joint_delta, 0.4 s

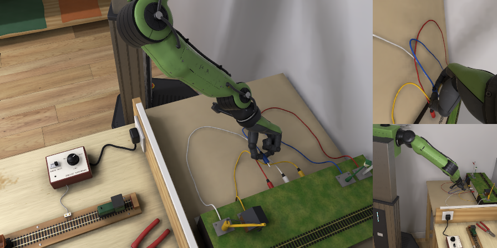R joints -39 65 91 -19 9, 335 -578 56, 18 -70 -69, 86 46 -24, 2, tips 18 34 106, 19 57 108, 6 45 64, -10 42 57. Torso joints 821. Base. Camera 76 -1001 841, 4 55 -83, 100 4 7

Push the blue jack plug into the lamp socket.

R464532402569529498t500504498i501495498m500500500r500500500 B500500500
